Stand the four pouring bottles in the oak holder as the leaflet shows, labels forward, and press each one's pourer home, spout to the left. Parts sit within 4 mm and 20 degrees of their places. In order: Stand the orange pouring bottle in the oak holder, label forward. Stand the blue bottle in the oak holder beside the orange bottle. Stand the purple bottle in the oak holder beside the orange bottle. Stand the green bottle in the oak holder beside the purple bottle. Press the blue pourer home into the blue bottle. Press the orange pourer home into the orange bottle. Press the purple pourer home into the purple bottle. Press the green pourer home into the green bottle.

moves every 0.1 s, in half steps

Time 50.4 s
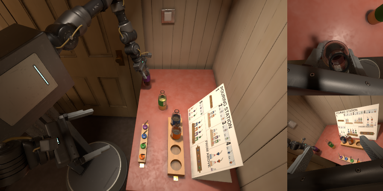C551 R460608309573540555546531417110e396606217 L489703458536593490471500404053e453580491

L499496412498458501500
L504494402498458501500
L508492394500460500500
L513492390500462500500
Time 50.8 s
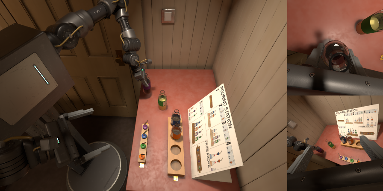C551 R460608309573540555546531417110e396606217 L490702439537593500499500400053e456592490

L516492391499466498500e556624443
L518494391499466498500e581624413
L521492405500472500500e589596398
L519492423500478500500e580560402
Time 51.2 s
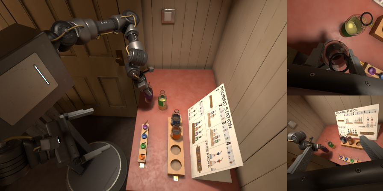C551 R460608309573540555546531417110e396606217 L494701420537593507519499402053e470614476

L512496437501484502500e573524409
L508498445501486502500e573494409
L510496441500484500500e581470393
L514494424500478500500e590454365
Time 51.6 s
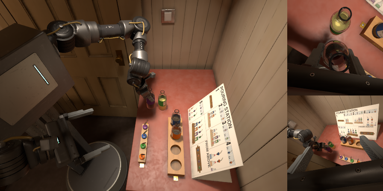C551 R460608310573540555546530417110e396606217 L496700408536593510530499404053e484615457

L521492405502474499500e591450338
L527490390502472499500e574450325
L525490384500472500500e552448328
L526490381500472500500e534448334
